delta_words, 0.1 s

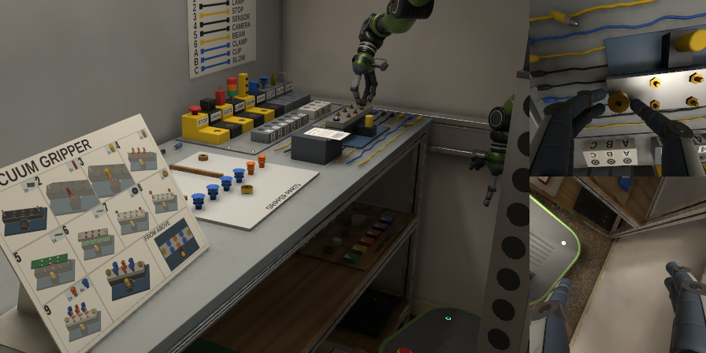R 703 720 1864, -14 87 48, -4 -49 87, 126, tips 0 -75 146, 12 74 147, -12 74 147. L 332 480 2032, 3 100 2, -67 3 -74, 33, tips 0 26 145, 12 -24 147, -12 -25 147. Base. Camera 1440, 0 35 94, 100 -1 0

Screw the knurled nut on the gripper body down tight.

R right 0t500500500i500500500m500500500 L down 1 tipnear 1 cw 7 tipleft 2 close 10t500495500i500505500m500505500 B500500500
